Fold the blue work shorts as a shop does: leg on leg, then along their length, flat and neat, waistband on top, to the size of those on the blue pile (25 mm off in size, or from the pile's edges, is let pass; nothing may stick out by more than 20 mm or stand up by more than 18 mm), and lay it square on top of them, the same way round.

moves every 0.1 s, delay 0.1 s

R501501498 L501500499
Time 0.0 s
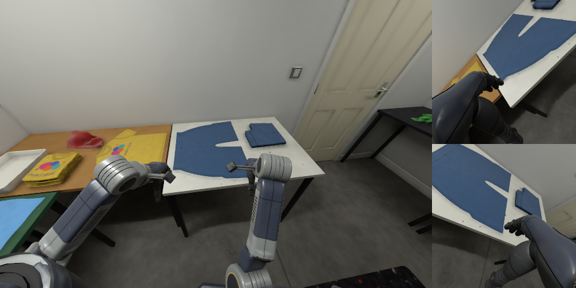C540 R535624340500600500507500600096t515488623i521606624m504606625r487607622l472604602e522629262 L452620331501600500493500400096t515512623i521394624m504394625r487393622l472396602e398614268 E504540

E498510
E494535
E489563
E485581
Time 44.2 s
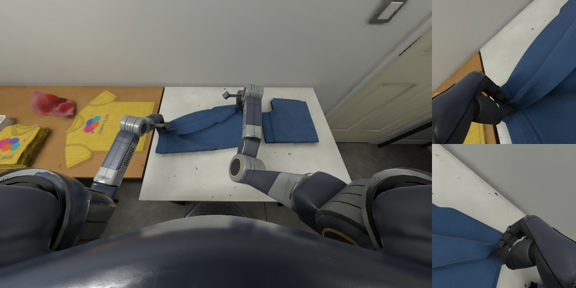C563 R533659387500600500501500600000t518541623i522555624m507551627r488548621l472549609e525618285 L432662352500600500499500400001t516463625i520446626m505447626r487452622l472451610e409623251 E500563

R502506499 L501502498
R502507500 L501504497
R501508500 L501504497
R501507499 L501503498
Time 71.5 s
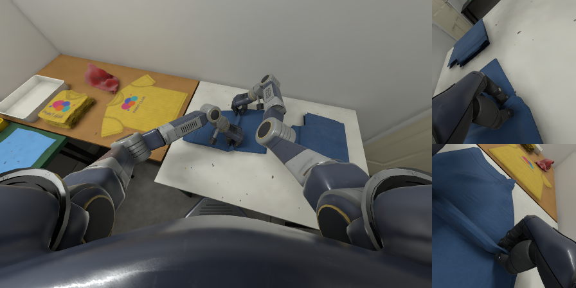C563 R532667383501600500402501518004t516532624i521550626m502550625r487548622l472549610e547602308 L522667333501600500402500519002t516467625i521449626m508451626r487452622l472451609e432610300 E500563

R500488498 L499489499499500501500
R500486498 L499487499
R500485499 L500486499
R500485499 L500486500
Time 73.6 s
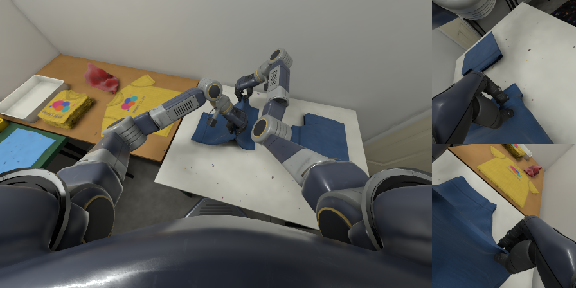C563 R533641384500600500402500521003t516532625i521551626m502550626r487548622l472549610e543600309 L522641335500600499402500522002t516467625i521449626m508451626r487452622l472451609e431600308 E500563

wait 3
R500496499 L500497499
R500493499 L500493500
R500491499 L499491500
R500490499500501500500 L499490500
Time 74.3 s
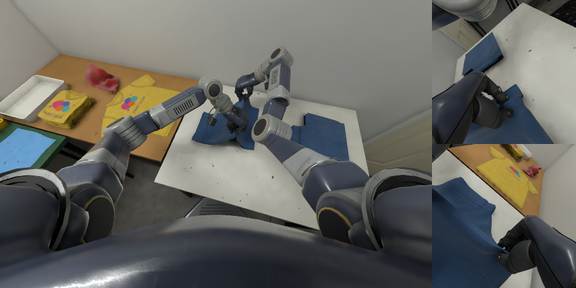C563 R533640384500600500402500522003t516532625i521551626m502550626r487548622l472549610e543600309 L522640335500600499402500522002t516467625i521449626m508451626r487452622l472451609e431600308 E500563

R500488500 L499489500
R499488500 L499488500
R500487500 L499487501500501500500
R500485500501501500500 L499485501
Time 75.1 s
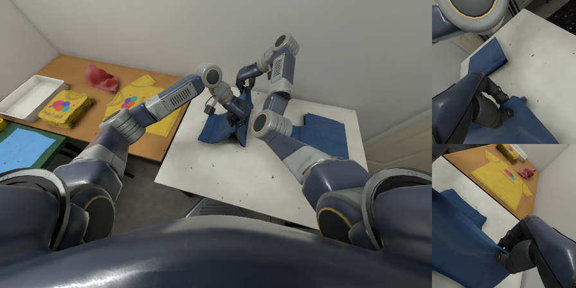C563 R533628385500600501403500523003t516532625i521551626m502550626r487548622l472549610e542596311 L521629337500600500403500523002t516467625i521449626m508451626r487452622l472451609e431595311 E500563

R499482501 L498482502
R499481501500501500500 L498482502500501500500
R499481501 L498482501
R499481501 L498481501
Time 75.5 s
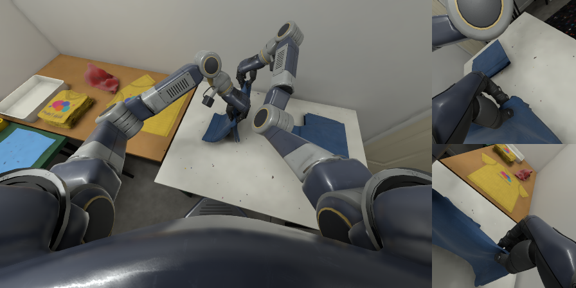C563 R533621386500600501403500525003t516532625i521551626m502550626r487548622l472549610e542593313 L521621338500600500403500524002t516467625i521449626m508451626r487452622l472451609e431590313 E500563

R499481501 L497481502
R499481501500501500500 L497481502
R499482501 L498482502500501500500
R498482501 L498482502e500487505
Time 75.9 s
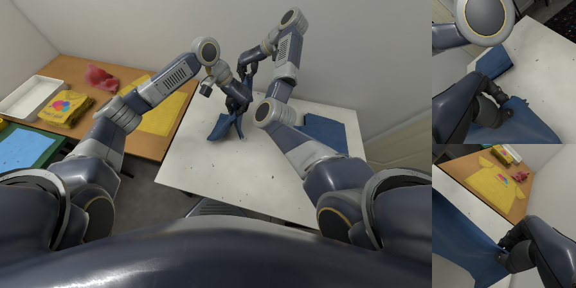C563 R532613388500600501403500525003t516532625i521551626m502550626r487548622l472549610e542588315 L520613340500600500403500524002t516467625i521449626m508451626r487452622l472451609e431587315 E500563

R498482501 L497483501
R498483501 L497483502
R497484501 L497484502
R497485501500501500500 L497485501
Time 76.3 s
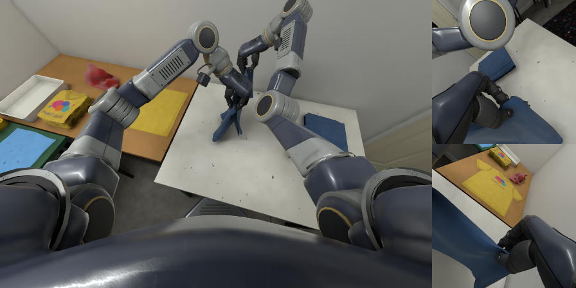C563 R531606389500600500403500525003t516532625i521551626m502550626r487548622l472549610e542583317 L519605341500600500403500525002t516467625i521449626m508451626r487452622l472451609e431582316 E500563

R498486501 L498486501
R498487500 L498487500500501500500
R498487500 L498489500
R498489500 L498490500
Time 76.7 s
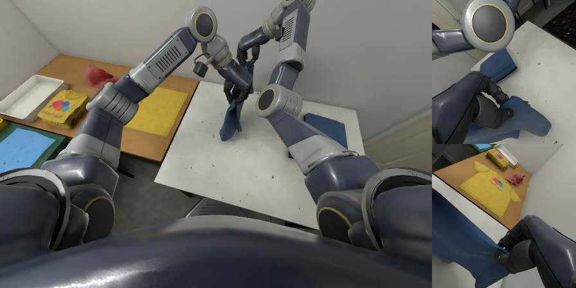C563 R530600390500600500404500526003t516532625i521551626m502550626r487548622l472549610e543579318 L517600342500600500403500526002t516467625i521449626m508451626r487452622l472451609e431579317 E500563

R499491500 L498490500
R499492500 L498492500
R499495499
L500498499
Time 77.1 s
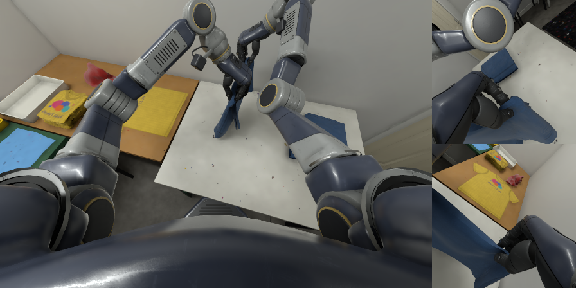C563 R530596390500600500404500526003t516532625i521551626m502550626r487548622l472549610e543576319 L517597343500600500403500526002t516467625i521449626m508451626r487452622l472451609e432577318 E500563

hold
hold
hold
hold
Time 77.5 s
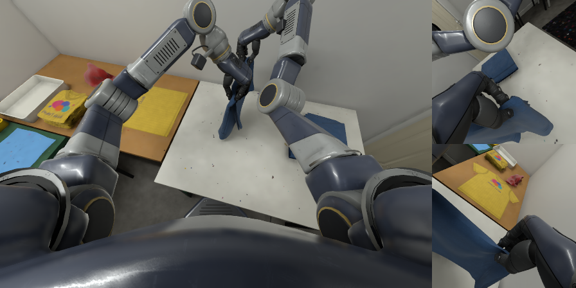C563 R530597390500600500404500526003t516532625i521551626m502550626r487548622l472549610e543576319 L517597343500600500403500526002t516467625i521449626m508451626r487452622l472451609e432577318 E500563

hold
hold
hold
hold
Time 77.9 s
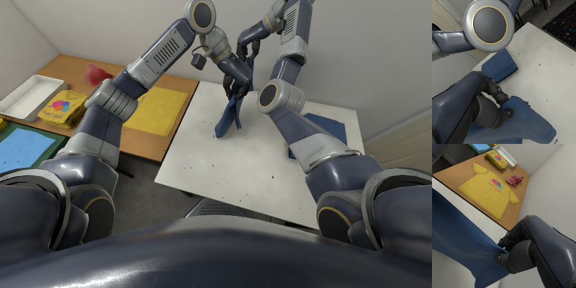C563 R530597390500600500404500526003t516532625i521551626m502550626r487548622l472549610e543576319 L517597343500600500403500526002t516467625i521449626m508451626r487452622l472451609e432577318 E500563

hold
hold
hold
B499494500
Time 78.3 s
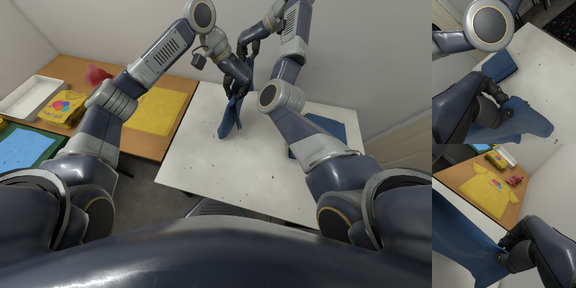C563 R530597390500600500404500526003t516532625i521551626m502550626r487548622l472549610e543576319 L517597343500600500403500526002t516467625i521449626m508451626r487452622l472451609e432577318 E500563

B496484500
L502499498 B493473500
B490463500
B488454500
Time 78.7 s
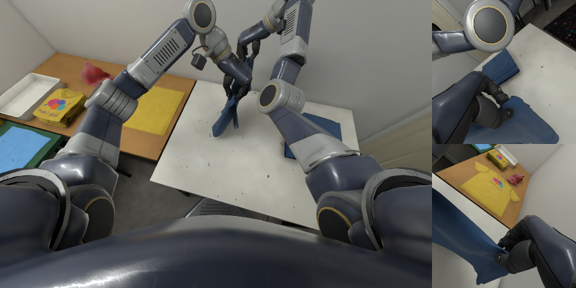C563 R531597390501600500404501526003t516532625i521551626m502550626r487548622l472549610e543576319 L518597342500600500403500526002t516467625i521449626m508451626r487453622l472451609e432577318 E500563

B486447500
B485442500
B485439501
B484438501
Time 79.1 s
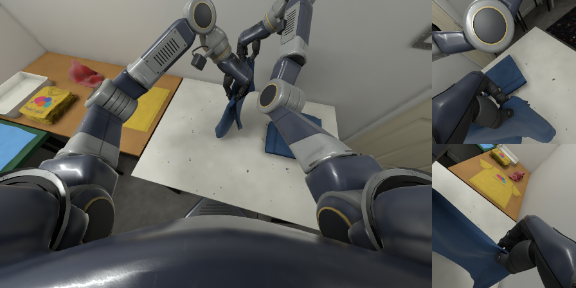C563 R530596390500600500404500526003t516532625i521551626m502550626r487548622l472549610e540576320 L517597342500600500403500526002t516467625i521449626m508451626r487452622l472451609e429577319 E500563

B484439500
B485442500
B487447500
B488453500
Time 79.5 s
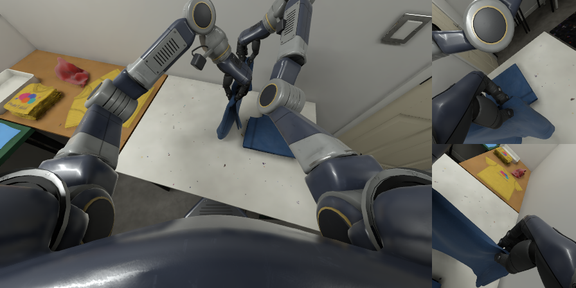C563 R530596390500600500404500526003t516532625i521551626m502550626r487548622l472549610e539576320 L517597343500600500403500526002t516467625i521449626m508451626r487452622l472451609e428577319 E500563

B490461500
B492471500
B495481500
hold
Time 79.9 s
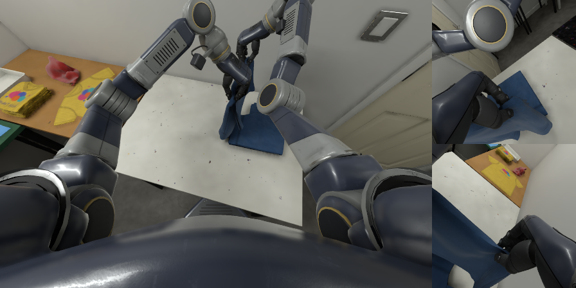C563 R529597391500600500404500526003t516532625i521551626m502550626r487548622l472549610e540576319 L516597343499600500403499526002t516467625i521449626m508451626r487452622l472451609e429577319 E500563

hold
hold
hold
hold
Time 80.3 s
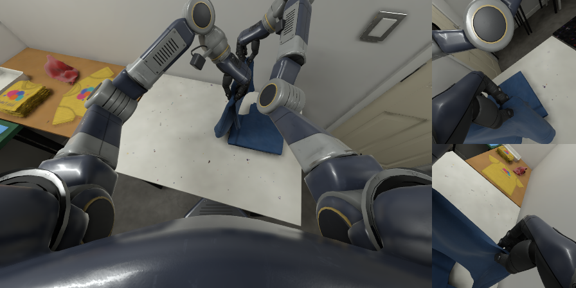C563 R530597390500600500403500526003t516532625i521551626m502550626r487548622l472549610e543576318 L517597343500600500403500526002t516467625i521449626m508451626r487453622l472451609e432577318 E500563

hold
hold
hold
hold
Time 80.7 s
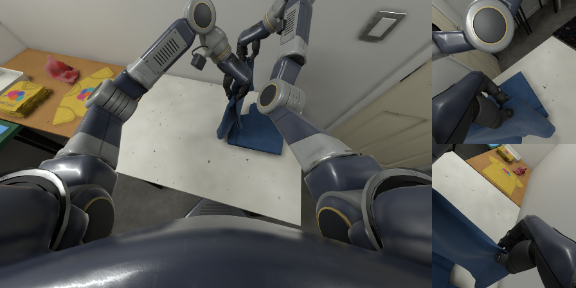C563 R530597390500600500404500526003t516532625i521551626m502550626r487548622l472549610e542576319 L517597343500600500403500526002t516467625i521449626m508451626r487452622l472451609e431577318 E500563

hold
hold
hold
hold
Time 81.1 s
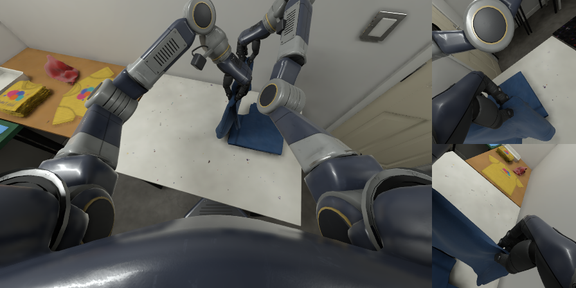C563 R530597390500600500404500526003t516532625i521551626m502550626r487548622l472549610e543576319 L517597343500600500403500526002t516467625i521449626m508451626r487453622l472451609e432577318 E500563

hold
hold
hold
hold
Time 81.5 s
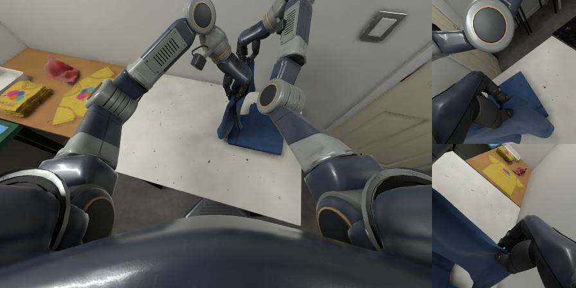C563 R530597390500600500404500526003t516532625i521551626m502550626r487548622l472549610e543576319 L517597343500600500403500526002t516467625i521449626m508451626r487452622l472451609e432577318 E500563

R500499498
hold
hold
hold
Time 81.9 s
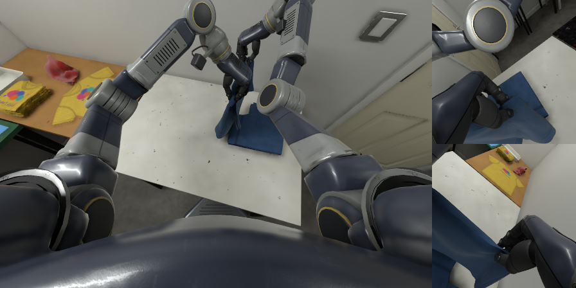C563 R530597390500600500404500526003t516532625i521551626m502550626r487548622l472549610e543576319 L517597343500600500403500526002t516467625i521449626m508451626r487453622l472451609e432577318 E500563

hold
hold
hold
hold
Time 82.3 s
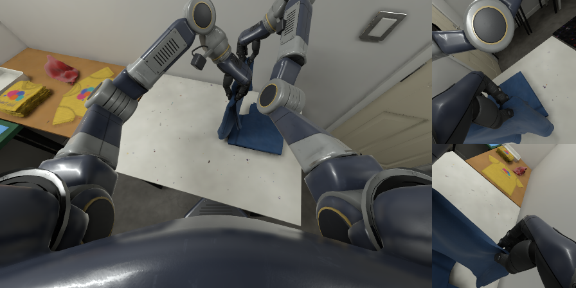C563 R530597390500600500404500526003t516532625i521551626m502550626r487548622l472549610e543576319 L517597343500600500403500526002t516467625i521449626m508451626r487452622l472451609e432577318 E500563

hold
hold
hold
hold
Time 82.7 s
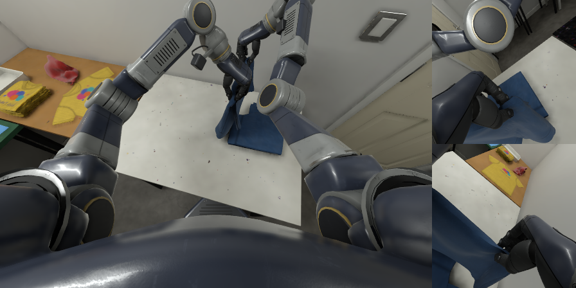C563 R530597390500600500404500526003t516532625i521551626m502550626r487548622l472549610e543576319 L517597343500600500403500526002t516467625i521449626m508451626r487452622l472451609e432577318 E500563

hold
hold
hold
hold
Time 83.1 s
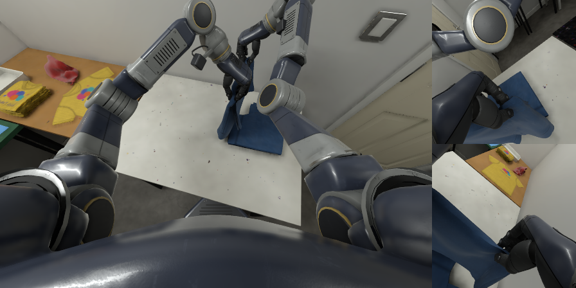C563 R530597390500600500404500526003t516532625i521551626m502550626r487548622l472549610e543576319 L517597343500600500403500526002t516467625i521449626m508451626r487452622l472451609e432577318 E500563

hold
hold
hold
hold
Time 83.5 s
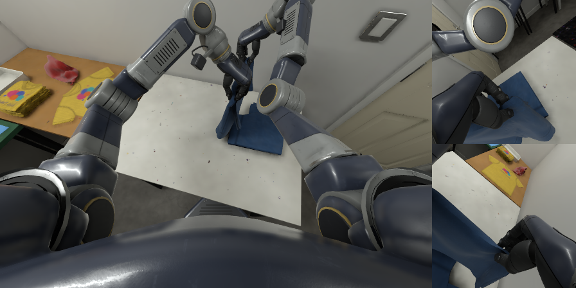C563 R530597390500600500404500526003t516532625i521551626m502550626r487548622l472549610e543576319 L517597343500600500403500526002t516467625i521449626m508451626r487453622l472451609e432577318 E500563

hold
hold
hold
hold
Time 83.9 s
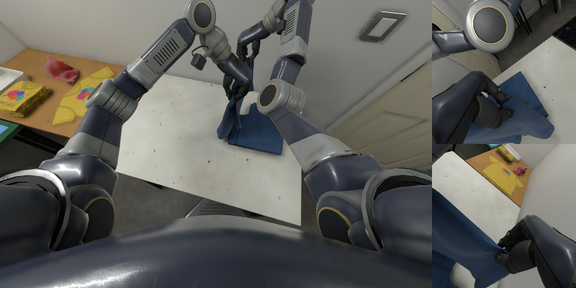C563 R530597390500600500404500526003t516532625i521551626m502550626r487548622l472549610e543576319 L517597343500600500403500526002t516467625i521449626m508451626r487452622l472451609e432577318 E500563

hold
hold
hold
hold
